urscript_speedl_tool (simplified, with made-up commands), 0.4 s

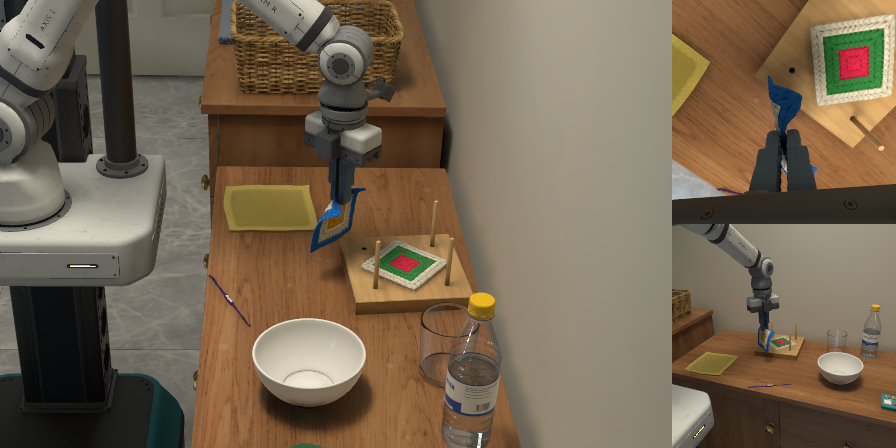R 38 836 1473, 1 100 0, 77 -1 -64, 5. Camera 1773, 2 52 86, 100 -4 0

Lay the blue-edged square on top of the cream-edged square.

speedl(in_tool([0.095, 0.087, 0.004, 0.01, -0.01, -0.08]), a=5)
rq_move(255)
